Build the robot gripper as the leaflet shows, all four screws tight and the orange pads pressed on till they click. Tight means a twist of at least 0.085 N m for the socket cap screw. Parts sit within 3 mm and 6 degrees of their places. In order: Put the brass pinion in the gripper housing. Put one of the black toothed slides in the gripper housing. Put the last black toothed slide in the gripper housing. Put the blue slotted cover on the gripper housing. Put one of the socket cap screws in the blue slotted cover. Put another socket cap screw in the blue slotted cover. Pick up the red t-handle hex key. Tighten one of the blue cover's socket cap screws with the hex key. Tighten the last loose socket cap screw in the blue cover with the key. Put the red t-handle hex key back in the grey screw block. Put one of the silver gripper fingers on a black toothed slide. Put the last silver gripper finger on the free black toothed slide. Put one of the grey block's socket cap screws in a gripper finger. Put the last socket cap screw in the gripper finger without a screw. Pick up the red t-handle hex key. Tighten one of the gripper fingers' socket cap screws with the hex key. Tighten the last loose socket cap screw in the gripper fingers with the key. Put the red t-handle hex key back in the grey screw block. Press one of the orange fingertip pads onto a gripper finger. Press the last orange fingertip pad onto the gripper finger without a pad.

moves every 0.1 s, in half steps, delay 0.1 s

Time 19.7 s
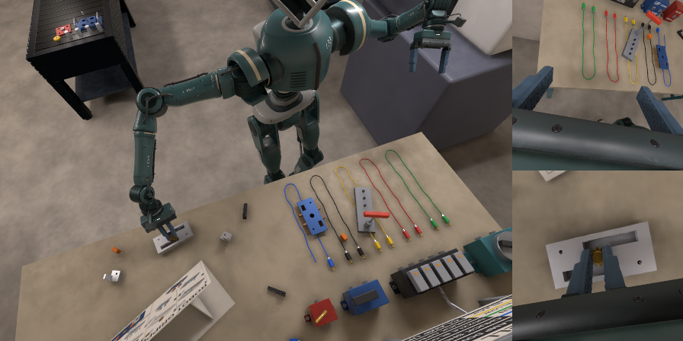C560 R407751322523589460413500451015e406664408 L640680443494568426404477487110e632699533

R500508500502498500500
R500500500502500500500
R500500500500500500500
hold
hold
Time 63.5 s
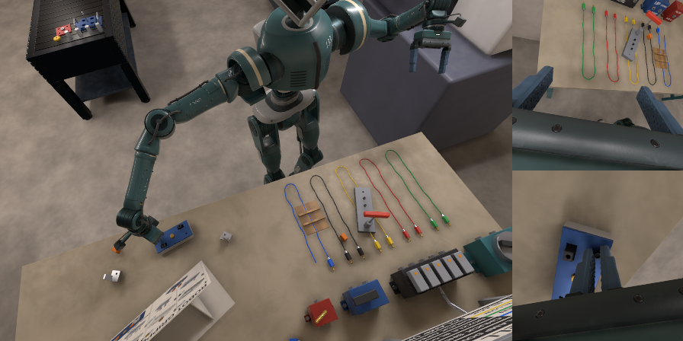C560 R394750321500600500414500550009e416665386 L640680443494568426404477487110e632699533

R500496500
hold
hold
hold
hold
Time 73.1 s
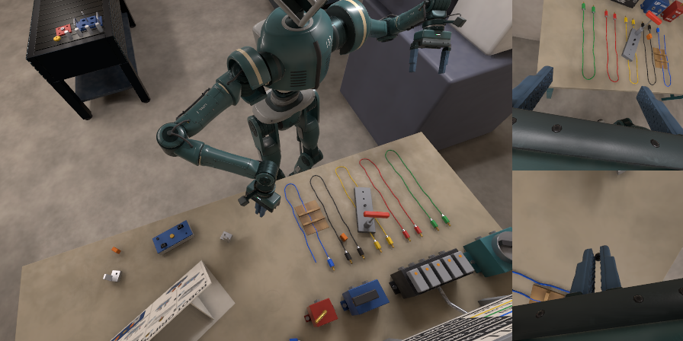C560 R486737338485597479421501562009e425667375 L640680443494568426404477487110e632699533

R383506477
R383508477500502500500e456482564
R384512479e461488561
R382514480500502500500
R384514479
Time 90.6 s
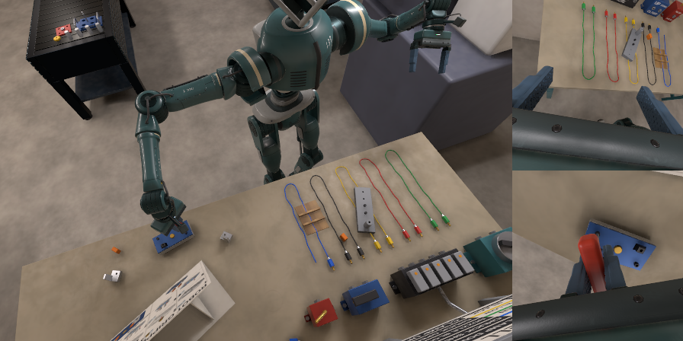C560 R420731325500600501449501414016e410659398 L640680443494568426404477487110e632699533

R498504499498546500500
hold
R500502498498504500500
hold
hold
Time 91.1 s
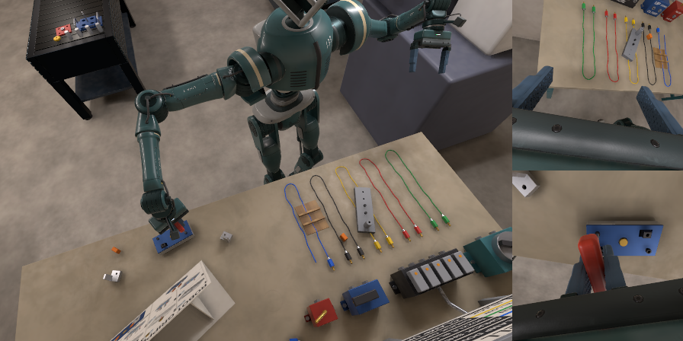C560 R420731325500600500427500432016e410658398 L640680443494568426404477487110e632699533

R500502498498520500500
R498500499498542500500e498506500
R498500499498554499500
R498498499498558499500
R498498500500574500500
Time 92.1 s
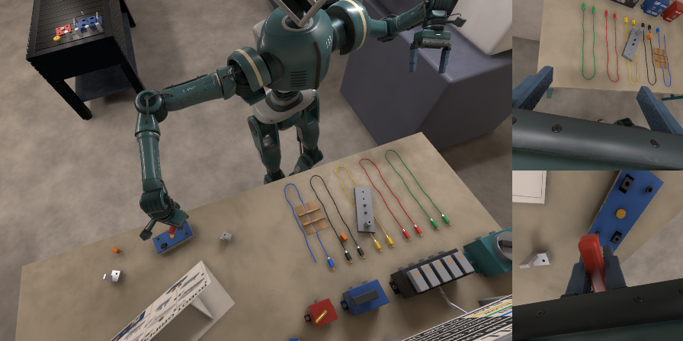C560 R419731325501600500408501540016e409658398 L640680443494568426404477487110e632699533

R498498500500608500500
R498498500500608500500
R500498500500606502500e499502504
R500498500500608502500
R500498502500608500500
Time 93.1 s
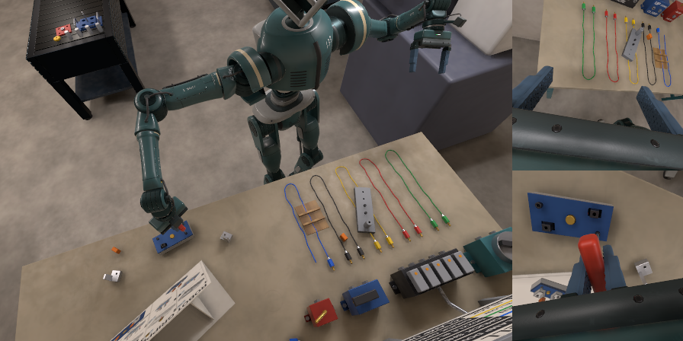C560 R420731326501600499570500572016e409657399 L640680443494568426404477487110e632699533

R500500500500564500500
R498500500500526500500
hold
hold
R500492500500492502500
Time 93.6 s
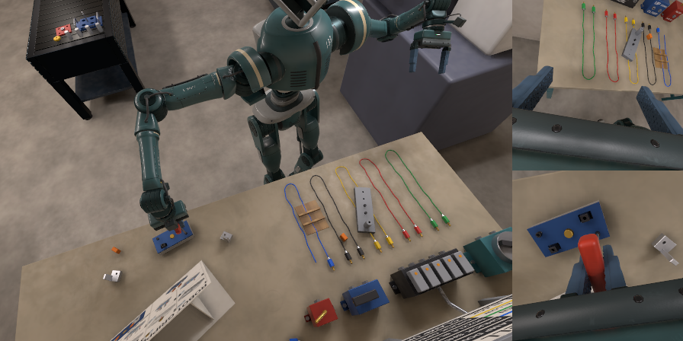C560 R420731326501600500592499540016e409657399 L640680443494568426404477487110e632699533

R500486500500478502500
R500486500499444502500
R500496500500408500500
R500500500500390500500e499506502
R500500500500386500500
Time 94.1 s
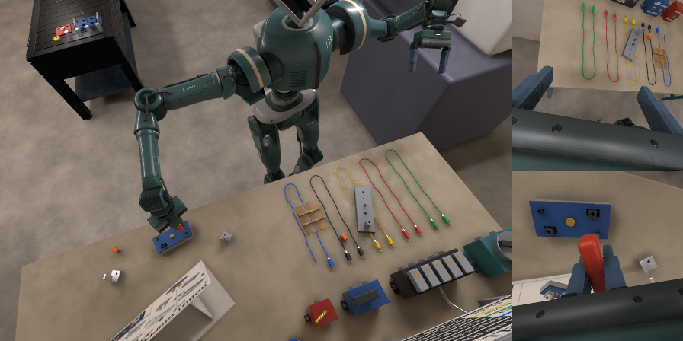C560 R419729326500600500563500578016e409657399 L640680443494568426404477487110e632699533

R502500500500386502500
R500500500500386502500
R500500500500386500500
R500500500500386500500e499504502
R500500500500386500500
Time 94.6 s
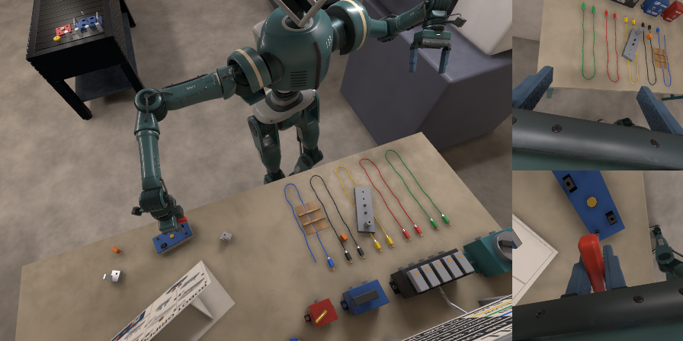C560 R419729326500600500476500597016e409657399 L640680443494568426404477487110e632699533

R502500500498386500500
R500500500499386502500
R500498500500386502500
R500498500500386502500e500506498
R500500500500386500500
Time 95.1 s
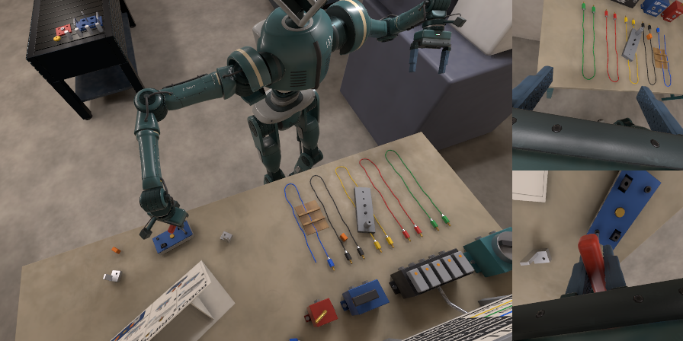C560 R420729326500600500402500520016e409657399 L640680443494568426404477487110e632699533

R500500500500386500500
R500500500500386500500
R500500500500386500500
R500500500500386502500e500506498
R500500500500386502500
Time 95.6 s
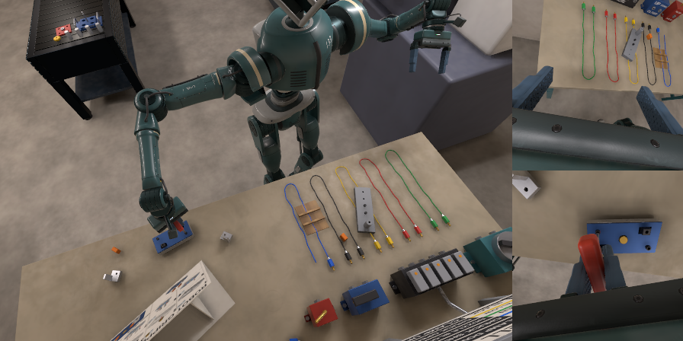C560 R420729326501600500432500427016e409658399 L640680443494568426404477487110e632699533

R502500500500386500500
R500500500500386500500
R500500500500386500500e499506502
R500500502500386502500
R500500500500386500500
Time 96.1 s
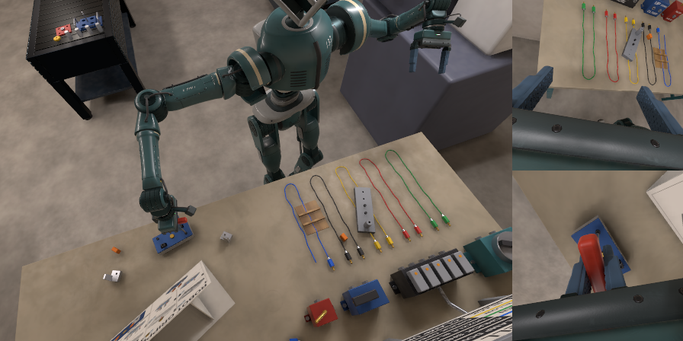C560 R420729326501600499527499404016e409659399 L640680443494568426404477487110e632699533

R500498500500386500500
R500500500500394500500
R500504500500432502500
R500508500500472502500
R500508500
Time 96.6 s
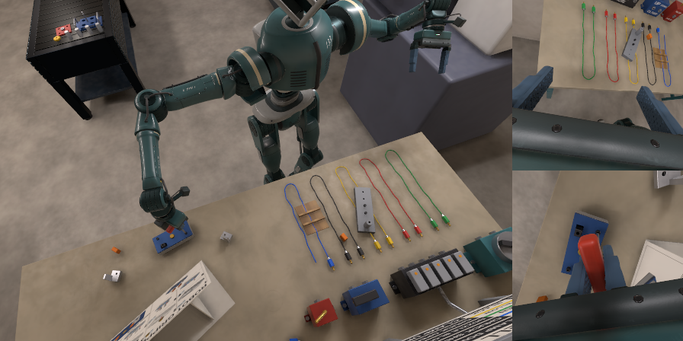C560 R420729326500600500589500454016e409658399 L640680443494568426404477487110e632699533

R500506500500508500500
R500502500500546498500
R498502500500588500500e499506502
R498500500500610500500
R498500500500614500500
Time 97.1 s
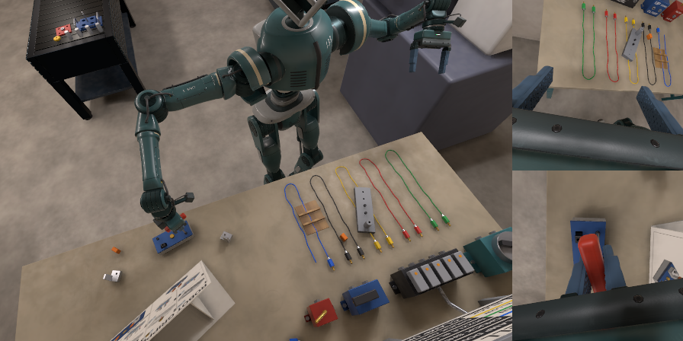C560 R420730326501600500563499422016e409659399 L640680443494568426404477487110e632699533

R498500500500616500500
R498500500500616500500
R498500500500616500500
R498500500500614500500e500504498
R498500500502616500500
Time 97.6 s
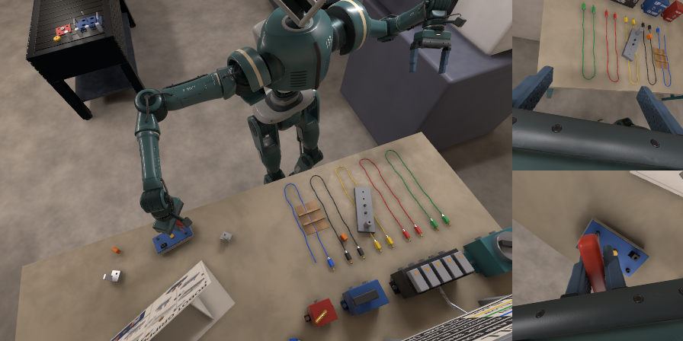C560 R420730326501600499465499406016e409658399 L640680443494568426404477487110e632699533

R498500500502616500500
R498500500502616501500
R500500502500616502500
R500500502500616500500e498506500
R499500502500616500500
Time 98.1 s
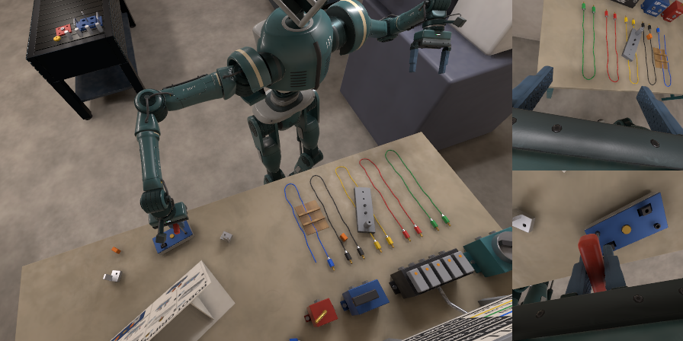C560 R420731326500600499402500482016e409658399 L640680443494568426404477487110e632699533

R498500500502616500500
R500500500502616500500
R500500502502616500500
R500500502500614500500
R500500502500616500500e500504498
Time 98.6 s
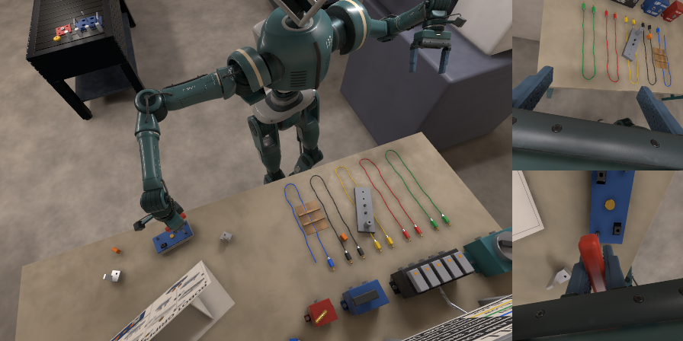C560 R419731326500600499435501576016e409658399 L640680443494568426404477487110e632699533

R500500500502616500500
R500500500501616498500
R500500500500616498500
R500500502500616500500
R500500500500614500500
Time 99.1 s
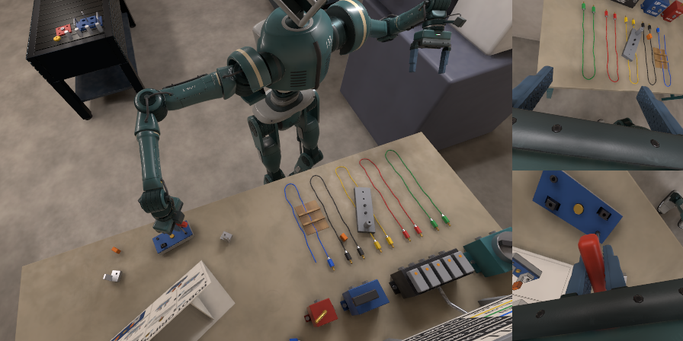C560 R419731326500600499532500595016e409657399 L640680443494568426404477487110e632699533

R500500500500616500500e500506498
R500500500500608500500
R500500500500570500500
hold
hold
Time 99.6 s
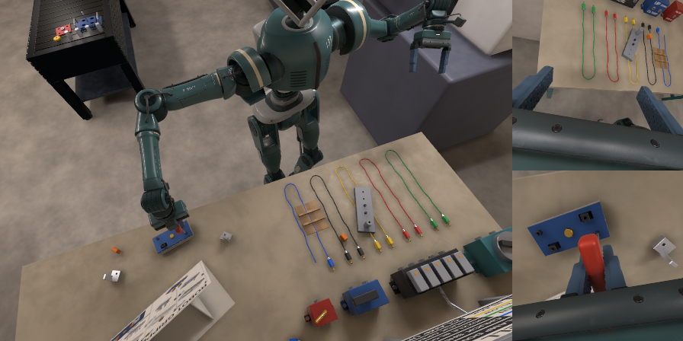C560 R420731326500600500591500540016e409658399 L640680443494568426404477487110e632699533

R498500500500500500500
hold
R500494500500492500500
R500488500500478500500
R500488500500444500500
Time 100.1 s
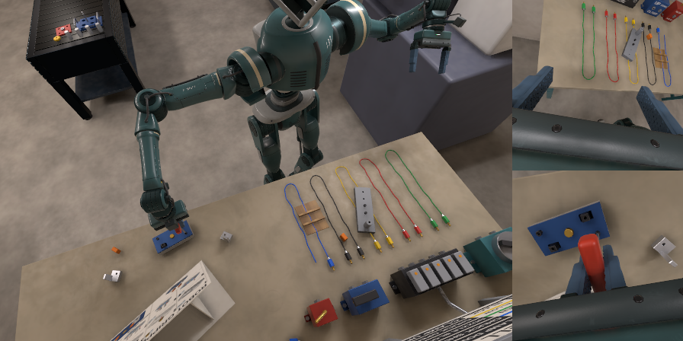C560 R420730326500600500590500544016e409658399 L640680443494568427404477487110e632699533

R500494500500408500500
R500500500500390502500
R500502500500388502500
R500500500500386500500e499506502
R500498498500386500500
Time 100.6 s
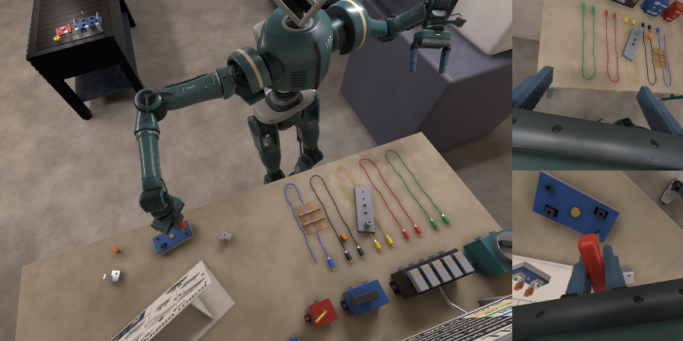C560 R419729326500600500527500596016e409657399 L640680443494568426404477487110e632699533

R500500498498386500500
R500500500500386502500
R500500500500386500500
R500500500500386500500e499506502
R500500500500386500500
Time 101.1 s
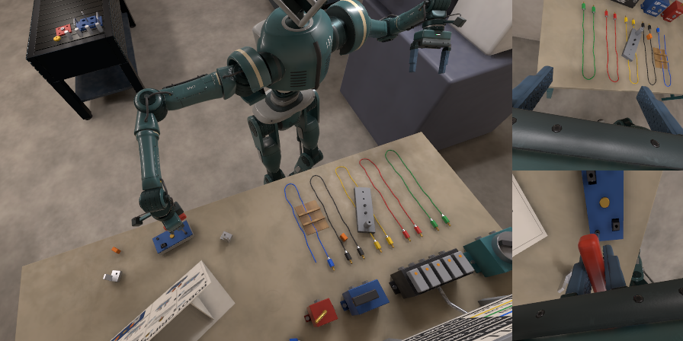C560 R419729326500600500440500580016e409657399 L640680443494568426404477487110e632699533

R502498500500386500500
R500500500500384502500
R500500500499386502500
R500500500500386500500e499506502
R500500500500386500500
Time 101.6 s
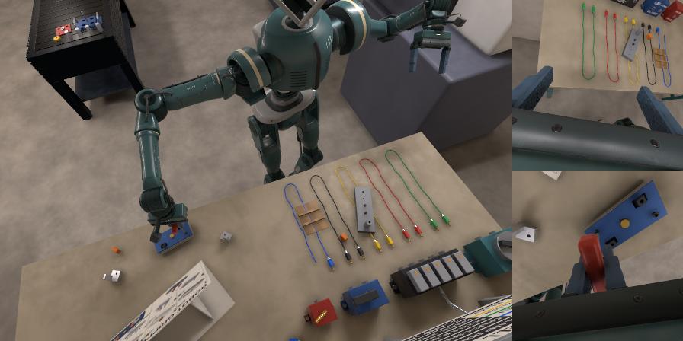C560 R419729326500600499402500479016e409658399 L640680443494568426404477487110e632699533

R502500500500386500500
R502500500500386500500
R500500500500386500500
R500500500500386502500
R500500502500386502500e499504502
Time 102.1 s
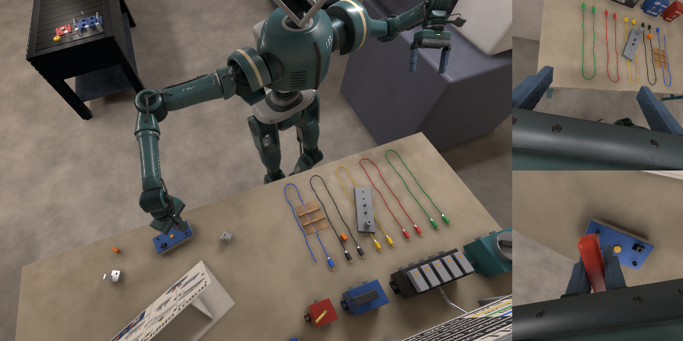C560 R420729326501600500467500406016e409658399 L640680443494568426404477487110e632699533

R500500502500386500500
R500500500500386500500
R498500500500386500500
R500498500500386502500e499506502
R500500500500394502500
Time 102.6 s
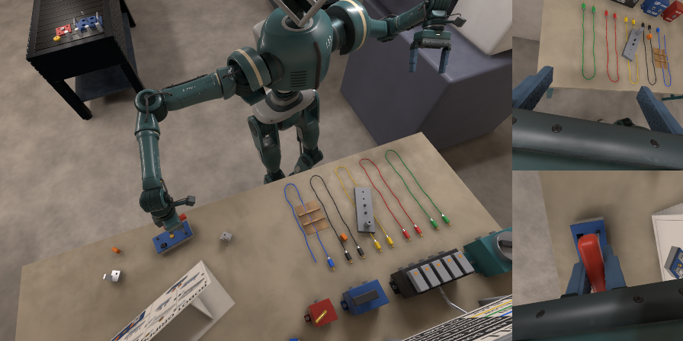C560 R420729326501600500564499423016e409658399 L640680443494568426404477487110e632699533

R500504500500432500500
R500508500
R500508500500496500500
R500506500500506500500
R500502500500546500500
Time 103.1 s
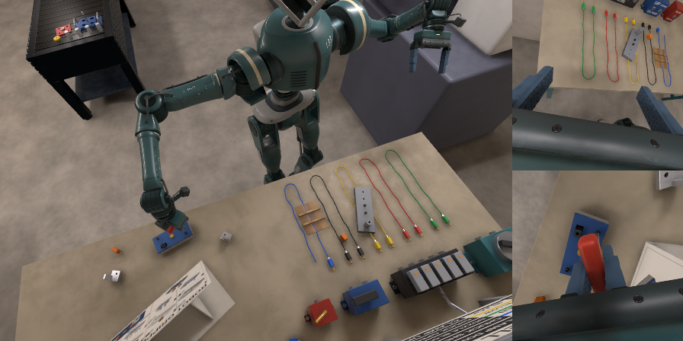C560 R420730326500600500589499454016e409659399 L640680443494568426404477487110e632699533

R500502500500588500500
R500500500500610500500
R500500500500614500500
R498500500500616500500e500504498
R498500500500616500500
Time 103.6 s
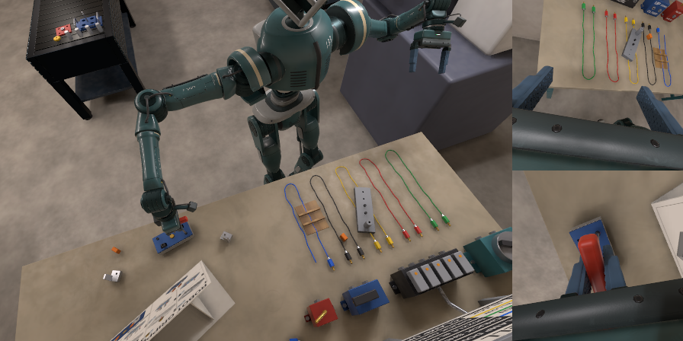C560 R420731326500600500527499404016e409658399 L640680443494568426404477487110e632699533

R498500500500616500500
R498500500500616500500
R498500500500616500500
R498500500500616500500e500504498
R498500500500616500500
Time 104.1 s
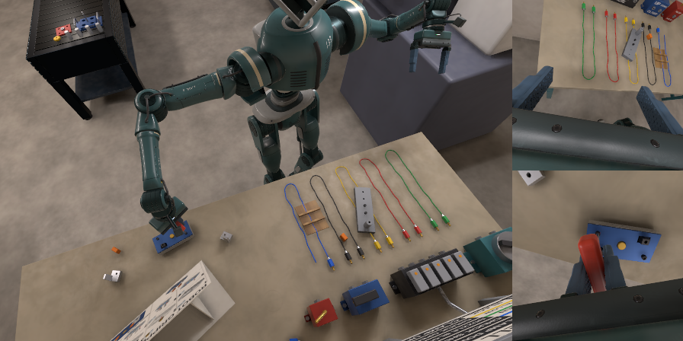C560 R420731326501600499431500428016e409658399 L640680443494568426404477487110e632699533

R498500500502616500500
R498500500502616500500
R500500500500616500500
R500500500500616500500e500504498
R500500500500616500500
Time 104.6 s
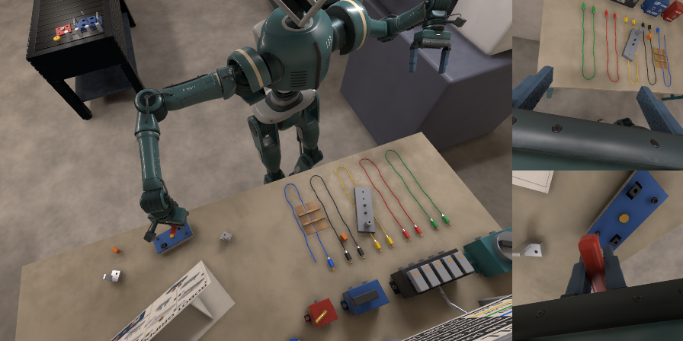C560 R419731325501600499401501513016e409658399 L640680443494568426404477487110e632699533

R498500500502616500500
R498500500500616500500
R500500500500614500500
R500500500500614500500e500504498
R500500500500616500500
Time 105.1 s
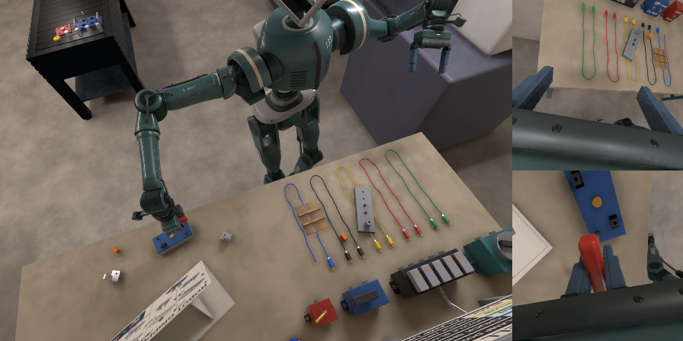C560 R419731326501600499461501592016e409657399 L640680443494568426404477487110e632699533

R500500500500616500500
R500500500500616500500
R500500500500616500500
R500500500500616500500e499500504
R500500500500608500500
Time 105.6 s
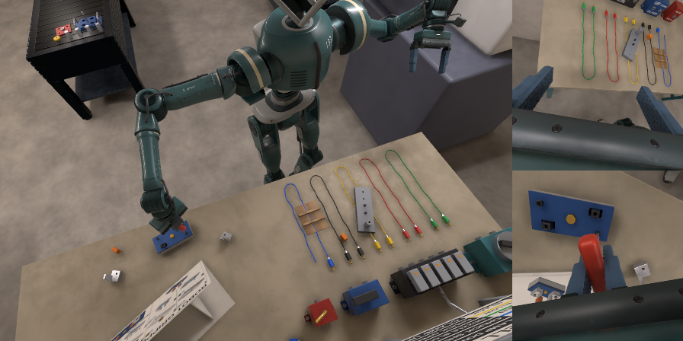C560 R420731326500600500568500574016e410657398 L640680443494568426404477487110e632699533

R500500500500570500500
hold
hold
R498500500500500500500
hold
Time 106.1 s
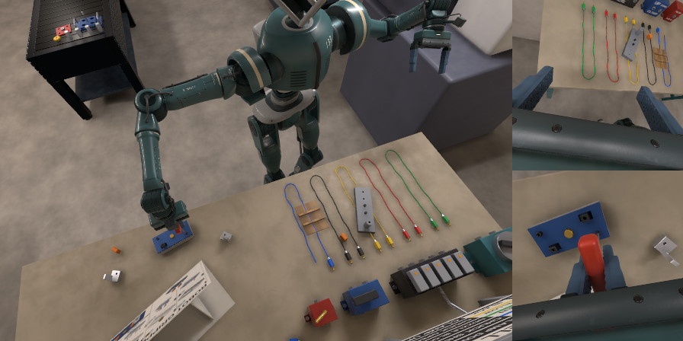C560 R420731326500600500592500540016e410657398 L640680443494568426404477487110e632699533

R498494500500492500500
R500488500500478502500
R500488500499444502500
R500494500500408500500
R500500500500390500500e499504502
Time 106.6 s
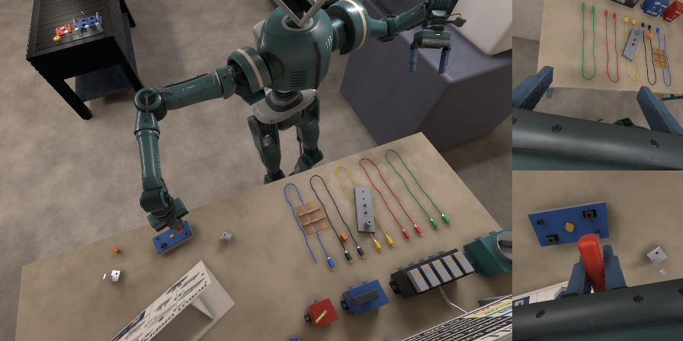C560 R419729326500600499577501564016e409657399 L640680443494568426404477487110e632699533

R500500500500388500500
R500500500500388500500
R500500500500386502500
R502500500500386502500e500508498
R500500498500386500500
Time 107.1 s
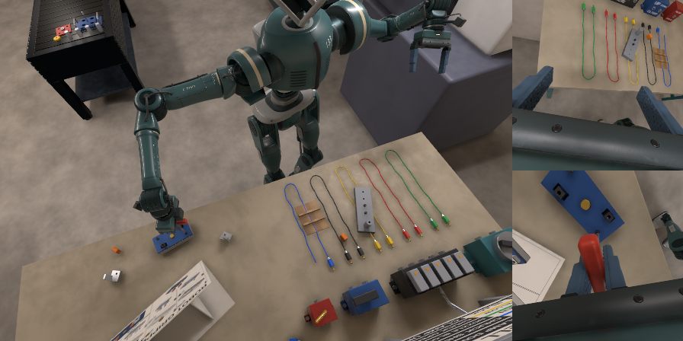C560 R419729326500600500486500599016e409657399 L640680443494568426404477487110e632699533

R500500498500386500500
R500500500500384500500
R502500500498384500500
R500500500498386500500
R500500500500386502500e499508502
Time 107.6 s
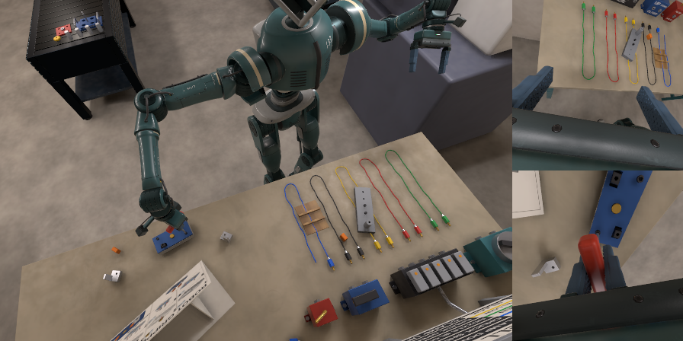C560 R419729326501600499408501539016e409658399 L640680443494568426404477487110e632699533

R500498500500386502500
R500500500500386500500
R500500502500386500500
R500500500500386500500
R500498500500386502500
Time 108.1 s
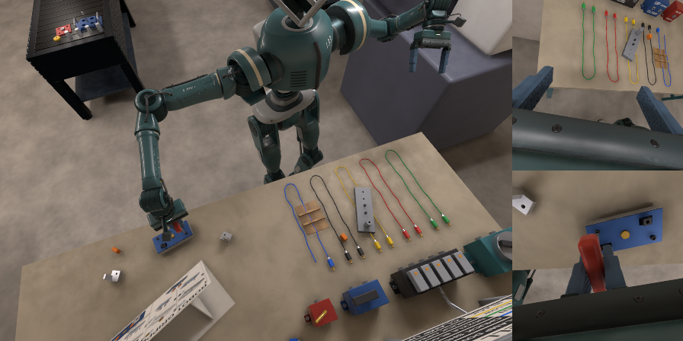C560 R419729326501600499413500451016e409658399 L640680443494568426404477487110e632699533

R500500500500386502500e500506498
R500500502500386500500
R502500500500386500500
R500500500500386500500
R500500500500386502500
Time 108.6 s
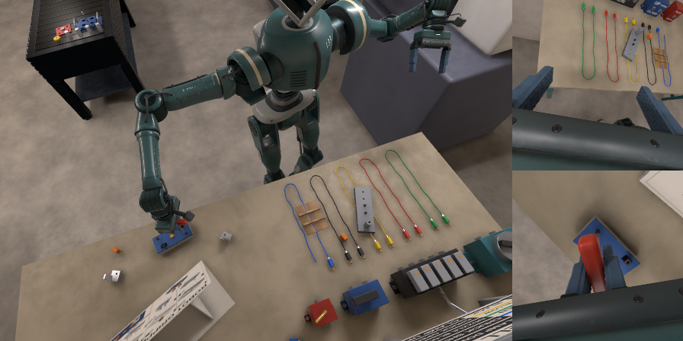C560 R420729326500600500507500400016e409658399 L640680443494568426404477487110e632699533

R500500500500386502500e499506502
R500500500500386500500
R500500500500392500500
R500504500500432500500
R500508500500474500500
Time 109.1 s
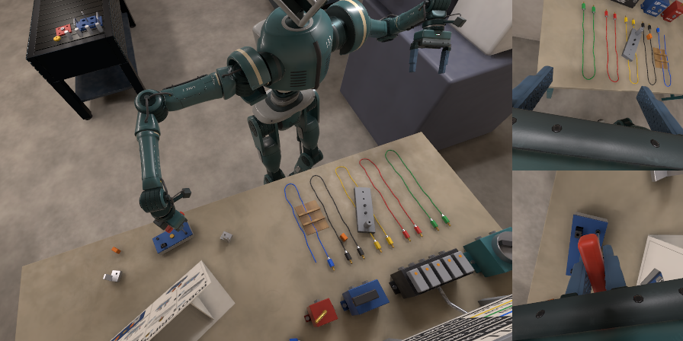C560 R419729326500600500587499450016e409659399 L640680443494568426404477487110e632699533

R500508500
R500506500500506500500
R500502500500546500500
R500502500500588500500
R500500500500610500500
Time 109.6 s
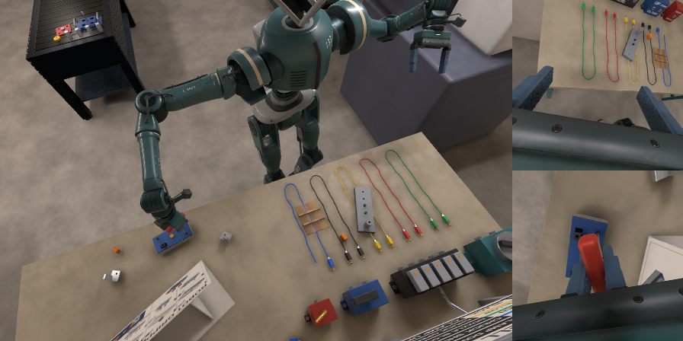C560 R420731326501600500577499437016e409659399 L640680443494568426404477487110e632699533

R500500500500616500500e499504502
R500500500500616500500
R498500500500616500500
R498500500500614500500
R498500500500616500500
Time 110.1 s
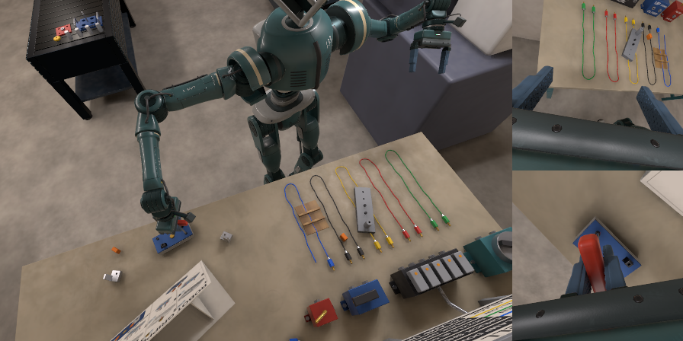C560 R420731326501600499485500401016e409659399 L640680443494568426404477487110e632699533

R498500500500616500500e500504498
R498500500500616500500
R498500500500616500500
R498500500500614500500
R498500500500614500500
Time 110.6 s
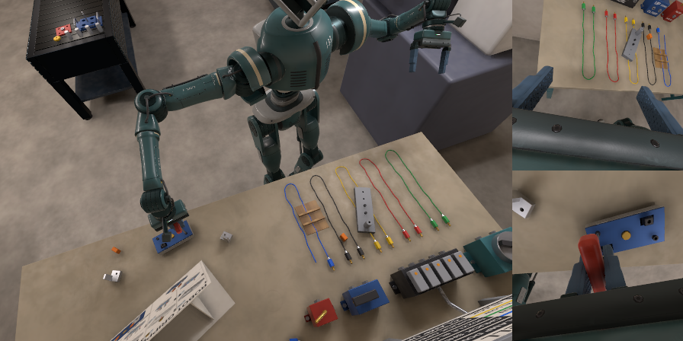C560 R420731326501600499407500463016e409658399 L640680443494568426404477487110e632699533

R498500500502616500500e500502500
R498500500502616500500
R500500500502616500500
R500500500500616502500
R500500500500614502500
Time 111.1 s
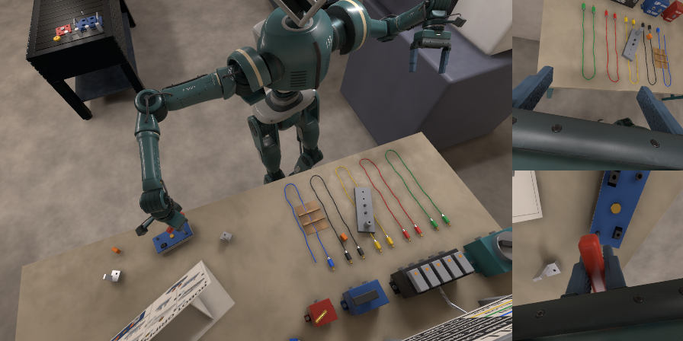C560 R419731326501600499421501561016e409658399 L640680443494568426404477487110e632699533

R498500500500614500500e500504498
R498500500500616498500
R498500500500616500500
R500500500500616500500
R500500500500616500500
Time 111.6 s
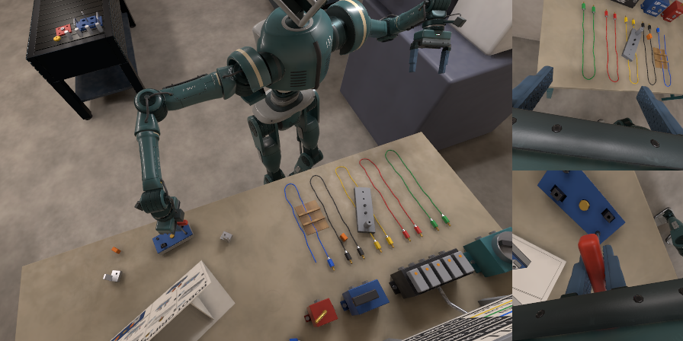C560 R419731326501600500501500600016e409658399 L640680443494568426404477487110e632699533

R500500500500616500500e499504502
R500500500500616500500
R500500500500608500500
R500500500500570500500
hold
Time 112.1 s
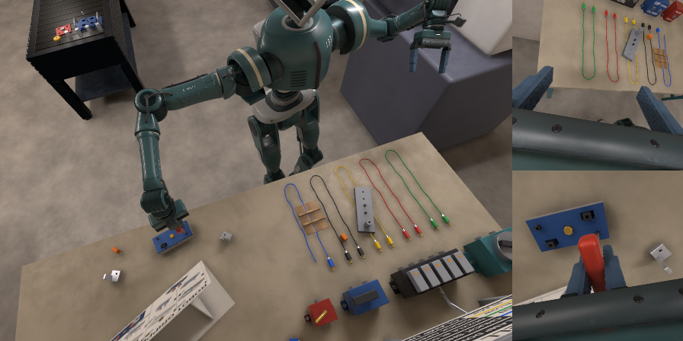C560 R419731326501600500590500545016e409657399 L640680443494568426404477487110e632699533

hold
hold
R500494500500492500500
R498488500500478500500
R498488500499444502500
